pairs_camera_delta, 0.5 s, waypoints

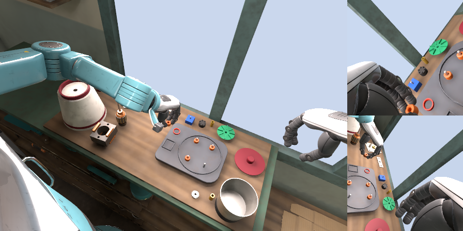R 268 71 437, -7 64 77, -31 -74 59, 23, tips 15 28 124, 24 65 125, 6 66 125. L -18 21 675, -4 62 79, -69 55 -46, 9, tips 15 -34 124, 24 -58 125, 6 -58 125. Base. Camera 657, 7 -64 -76

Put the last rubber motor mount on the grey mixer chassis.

R: position x=+0 y=+0 z=+0 rotation rx=+0.1 ry=+0.0 rz=+0.0 thumb thumb_x=+0 thumb_y=+0 thumb_z=+0 middle middle_x=+0 middle_y=+1 middle_z=+0 | L: position x=+110 y=+95 z=-44 rotation rx=-1.4 ry=+13.1 rz=+15.3 grip=-9 thumb thumb_x=+1 thumb_y=-14 thumb_z=-5 index index_x=-2 index_y=+7 index_z=-3 middle middle_x=+0 middle_y=+7 middle_z=-3
